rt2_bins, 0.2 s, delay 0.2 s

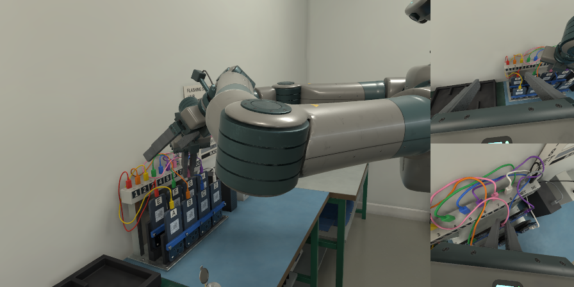R 788 73 230, 33 -28 -90, -59 -80 3, 14. L 668 326 385, 80 -1 -60, 0 -100 0, 128. Base. Camera 151 959 566, 49 -84 -21, -87 -49 -5

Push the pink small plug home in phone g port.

0 128 128 125 128 128 128 241 128 128 128 128 128 128 0 128 128 128
